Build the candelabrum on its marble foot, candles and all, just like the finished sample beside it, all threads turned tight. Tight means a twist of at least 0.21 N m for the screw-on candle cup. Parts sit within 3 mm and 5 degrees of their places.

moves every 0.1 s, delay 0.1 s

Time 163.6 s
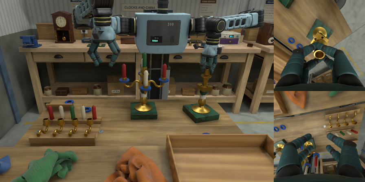C525 R473550429500600500401500514038t518473631i519527631m481527631r481474631e439516495 L594576482499600500569501573000t520498625i519491632m481504626r481511633e659516523

hold
hold
hold
L500499502500485500500t498485490i500541467m500525479r500457466
L500499502500468500500t498490494i500536475m500519485r500462474
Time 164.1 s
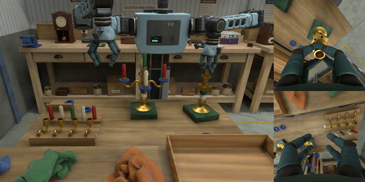C525 R473550429500600500401500514038t518473631i519527631m481527631r481474631e439516495 L594576482500600500571500571000t520498625i519491632m481504626r481511633e659517522

L500499502500456500500t498492496i500532480m500516489r500466479e500495501
L500499502500455500500t499493497i500529482m500514491r500469481
L500499502500468500500t499498499i500521487m500508495r500477487
L500500501499483500500t499509502i500504495m500493501r500495495
Lt499516504i500491499m500483504r500508499
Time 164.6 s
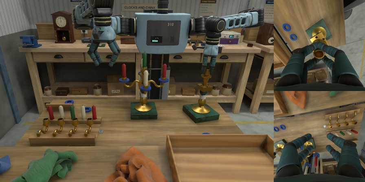C525 R473550429500600500401500514038t518473631i519527631m481527631r481474631e439517494 L594576482500600500526500597000t520501627i519493632m481499627r481508632e659515523

Lt499516504i500488499m500482504r500510499
Lt499512503i500487500m500481504
L500499499t499505501i500487501m500483504r500505500
Li500495500m500493501
Li500500501m500501500
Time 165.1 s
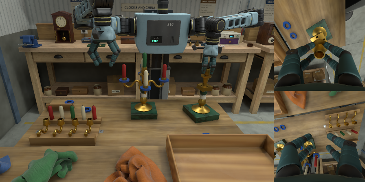C525 R473550429500600500401500514038t518473631i519527631m481527631r481474631e440517494 L594576482500600500523501597023t519518631i519480631m481478631r481518631e659516523

hold
Li500502500m500504500
hold
Li500501500
hold
R499500501t500506500i500495500m500495500r500504500 L500498501
R493506501499500500500 L500488501
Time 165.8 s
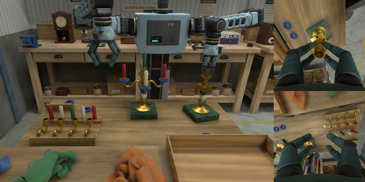C525 R473550429500600500401500514038t518473631i519527631m481527631r481474631e439517494 L594576482500600499523501597021t519518631i519482631m481482631r481518631e659516523

R484514500498500500500t500506500r500504500 L500477501500499500500
R470526499496499500500t500501500i500499500m500499500r500501500 L499472502500492500500
R459537498494498501500t500508497i500490497m500489497r500510497 L497474503501482500500
R451545498492498501500t500501500i500498500m500498500r500503500 L492477506501468500500
R447549497490497501500t500507498i500490497m500490497r500509497 L487479509500457500500e492484496
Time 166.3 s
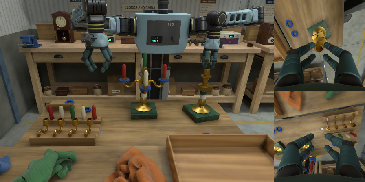C525 R463560428500600495401500513021t518482630i519519630m481518630r481481630e432522501 L593566482499600500510500599021t519518631i519482631m481482631r481518631e658512523

R445550497488497502500t500497501i500502501m500503501r500498501 L480483513500450500500e489481493
R444550498486496502500 L477487515500450500500e487481491
R444550498484496502500r500496502 L480491514500458500500e489485492
R444551498482495502500 L487493511500470500500
R444551497482495501500 L495496506501483500500
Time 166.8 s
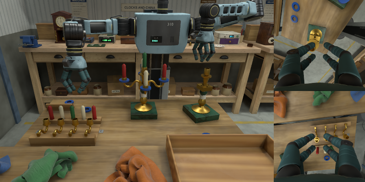C525 R438583425499597476400500507023t518480631i519519630m481519630r481481631e421530515 L585560487500600499445501584021t519518631i519482631m481482631r481518631e654505520

R445550498482495501500 L499498503
R445550497483496501500
R446550497484496501500
R447548497485497501500
R451545498487497500500
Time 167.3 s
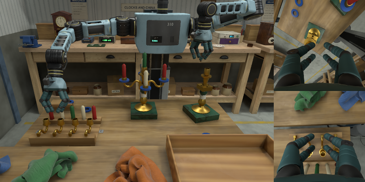C525 R416603423500589455400501500023t518480631i519520631m481520631r481480631e418534522 L584559488500600500437500578021t519518631i519482631m481482631r481518631e654504520

R460535498490498501500
R471524498492499501500
R484512499
R494505500
hold
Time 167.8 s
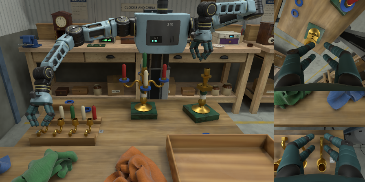C525 R399618422502582443400500497023t518480631i519520631m481520631r481480631e420540520 L584559488500600500437500578021t519518631i519482631m481482631r481518631e654504520

hold
hold
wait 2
R503498500
R504498500
hold
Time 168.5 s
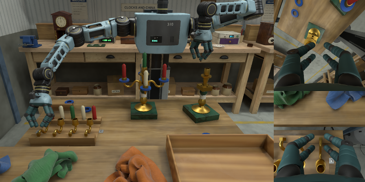C525 R399618422501582442400500497023t518480631i519520631m481520631r481480631e420540519 L584559488500600500437500578021t519518631i519482631m481482631r481518631e654504520

hold
hold
R500506502
R499513503
R499522503
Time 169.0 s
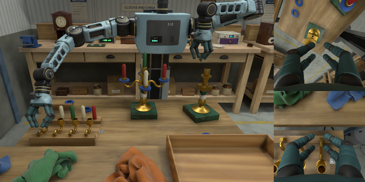C525 R400619421501582442400500497023t518480631i519520631m481520631r481480631e420540519 L584559488500600500437500578021t519518631i519482631m481482631r481518631e654504520

R499526503
R500523502
R500517502
hold
R501503501
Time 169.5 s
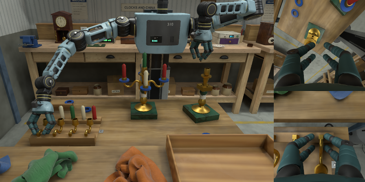C525 R399629422502582442400500497023t518480631i519520631m481520631r481480631e423545516 L584559488500600500437500578021t519518631i519482631m481482631r481518631e654504520

hold
Rt500504500i500496500m500496500r500505500
hold
Rt500504500r500505500
Rt500504500i500496500m500496500r500505500
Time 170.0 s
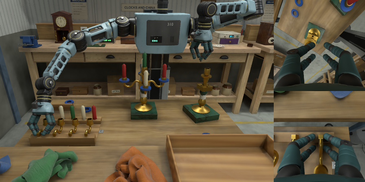C525 R399629422501582442400500497017t518484631i519517631m481517631r481484631e423546516 L584559488500600500437500578021t519518631i519482631m481482631r481518631e654504520

Rt500504500i500501500m500496500r500505500
Rt500504500r500505500
Rt500504500m500496500
Rt500501500i500499500m500498500r500501500
Rt500507497i500487496m500489496r500511495
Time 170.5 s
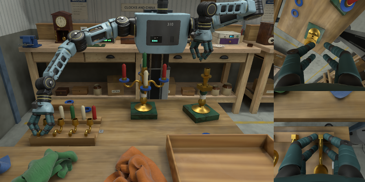C525 R399629422501582442400500497013t518489631i519518631m481512631r481489631e423546516 L584559488500600500437500578021t519518631i519482631m481482631r481518631e654504520

Rt500516492i500472487m500475487r500526486
Rt500525485i500461475m500464474r500536473
Ri500462474r500531476
Rt501522486i500464476m500472479r500525481
Rt501521488i500465478m500474482r500522484
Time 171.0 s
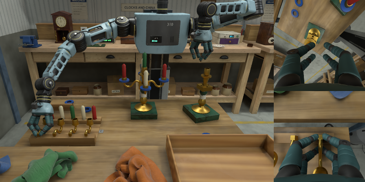C525 R399630421501582442400500498005t518492629i519514630m481505628r481500627e423546516 L584559488500600501437500578021t519518631i519482631m481482631r481518631e654505520

Rt501520488i500466478
Rt500521488
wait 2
R502491504 L510499498
R502483504 L520499493
R502476504m500475483r500521485 L535500485
R503471504 L548500480
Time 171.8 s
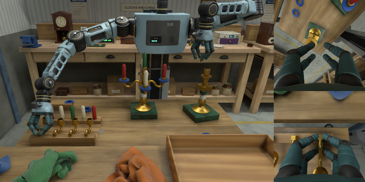C525 R399628421501581442400500497005t518492629i519514630m481505628r481500627e423545517 L586559487500600501437500578021t519518631i519482631m481482631r481518631e655506522

R509464504 L558500475499499500500
R517457502t501520488m500474481r500524482 L564500472e515515522
R532454500 L565500469
R547453498499499500500 L566500467
R559454498498498500500 L566500467
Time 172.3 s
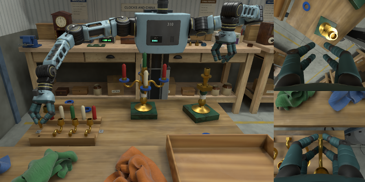C525 R405613422501582442400500498005t519492629i519514630m481506629r481499627e419538523 L610559476499600500436499577021t519518631i519482631m481482631r481518631e662513531

R567456499 L567500469
R571460500498498499500m500470478 L563500471
R572463501498498499500 L558499474
R573465501498497499500t500520488i500465476r500525480 L545500479
R573467502e504496485 L532499485
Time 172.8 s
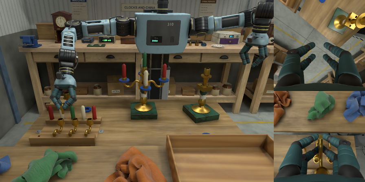C525 R436594422503580440400500495005t519492629i519514630m481507629r481499627e417533527 L640559461499600501436499577021t519518631i519482631m481482631r481518631e664517533

R574469503498497500500e506495479 L518499492
R574470504e508496475 L508499497
R575471505498497499500i500464475m500468476r500526479e511497471
R574471506498497499500e514496467
R573471508498497499500
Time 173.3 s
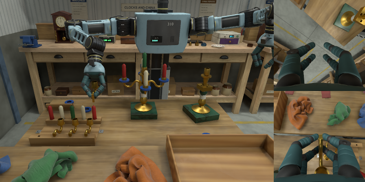C525 R465582423504578438400499492005t518492629i519514630m481508630r481499627e419532520 L646559458500600500436500577021t519518631i519482631m481482631r481518631e664517532

R573471511499497500500t500521487r500527479
R573471514499497500500
R572472516499497499500i500463474m500467475
R571473520499497499500e534489460
R571475523499496499500t500522487i500462473m500467474r500528478e538488461
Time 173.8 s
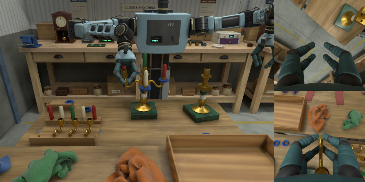C525 R497569427507577436401500488005t518492629i519514630m481508630r481499627e429529504 L646559458500600500436500577021t519518631i519482631m481482631r481518631e664517532

R570476527499496500500e543486462
R570479530499496500500e547487464
R569482532499497500500e550486467
R569485534499497499500 Le499496500
R569488535499498499500
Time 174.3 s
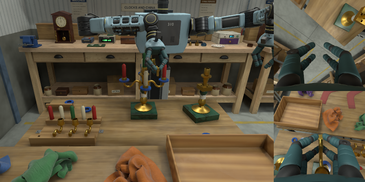C525 R528560439511576436401499483005t518492629i519513630m481508630r481499627e447523488 L646559458500600500436500577021t519518631i519482631m481482631r481518631e664517532

R569490536499498499500
R569492537499498499500
R568494536499498499500
R566496535499498499500
R561497533
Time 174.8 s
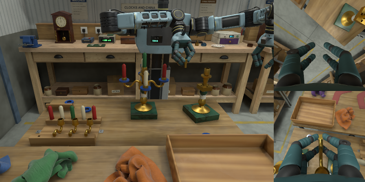C525 R559556454513575435402500481005t518492629i519513630m481508630r481499627e477518479 L647559458500600500436500577021t519518631i519482631m481482631r481518631e663516532

R548497527499499499500
R534498519499499499500
R518499511
hold
hold
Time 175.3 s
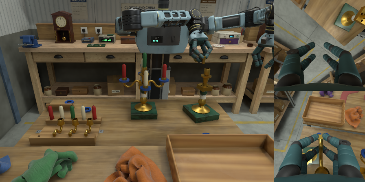C525 R580555464514574434402500480005t518492629i519513630m481508630r481499627e499517481 L647559458500600500436500577021t519518631i519482631m481482631r481518631e663516532

hold
hold
hold
hold
R498499501 L498499501
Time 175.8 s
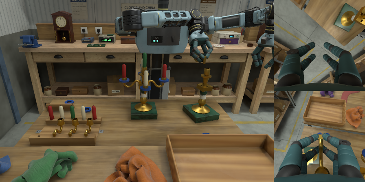C525 R580555464514574434402500479005t518492629i519513630m481508630r481499627e499517481 L647559458500600500436500577021t519518631i519482631m481482631r481518631e663516532

R496499501 L497499501
hold
hold
Rt501521488m500467475
hold
hold
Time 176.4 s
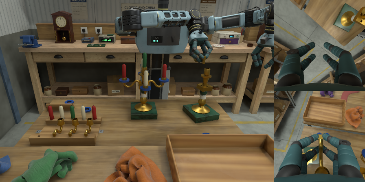C525 R580555464514574434402500479005t518492629i519513630m481508630r481499627e498517480 L646559458500600500436500577021t519518631i519482631m481482631r481518631e663516532

B499500500
B490503501
B476507502
B462512504
B452515505
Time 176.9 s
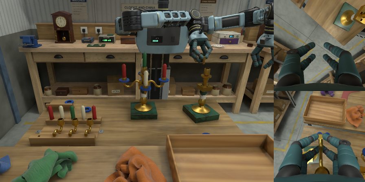C525 R580556467514574434402501479005t519492629i519513630m481508630r481499627e499517485 L647560461500600501436500577021t519518631i519482631m481482631r481518631e665516537

B447516506
B449515505
B457513504
B470509503
B485505501
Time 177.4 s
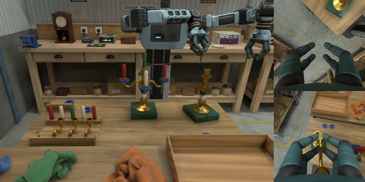C525 R589555499516573434403500477005t519492629i519513630m481508630r481499627e507517513 L656559493500600499435500576021t519518631i519482631m481482631r481518631e671515567

hold
hold
hold
hold
hold
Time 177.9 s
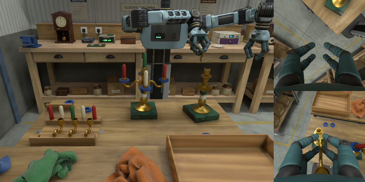C525 R589556498516574434403500477005t519492629i519513630m481508630r481499627e507517514 L656560493500600500435500576021t519518631i519482631m481482631r481518631e671516569

hold
hold
hold
hold
Ri501462472
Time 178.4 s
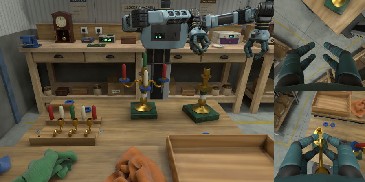C525 R589555500516574434403500477005t519492629i519513630m481508630r481499627e507517514 L656559494500600500435500576021t519518631i519482631m481482631r481518631e671516569

hold
R499499502
R498507501
R496518500500499500500
R494536499498498502500
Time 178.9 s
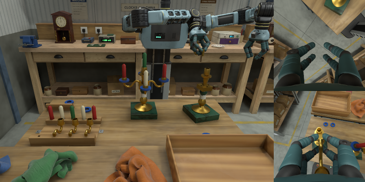C525 R589556500516574434403500477005t519492629i519513630m481508630r481499627e507517514 L656559495500600500435500576021t519518631i519482631m481482631r481518631e671516569

R493552499497497504500
R496562501495497506500
R501565505494497507500
R505555506495497506500
R506540506496498504500
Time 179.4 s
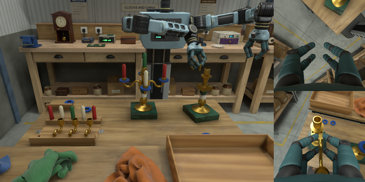C525 R588578499513571430404493474005t519492629i519513630m481508630r481499627e509525513 L656559494500600500435500576021t519518631i519482631m481482631r481518631e671516569

R504522505498499502500t500520489i501462472
R501509503i501462472
Ri501462472
hold
R499499501
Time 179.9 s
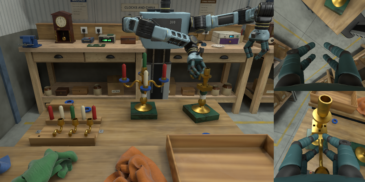C525 R590589500512568428405488473005t518492629i519513630m481508630r481499627e514530515 L656559494500600500435500576021t519518631i519482631m481482631r481518631e671516569

Ri501462472r500527479
R501500495500501501500i501462472
R503500486500502501500i501462472
R505501479500504501500i501463472
R505501477500504501500i501463472
R504502484i501463472
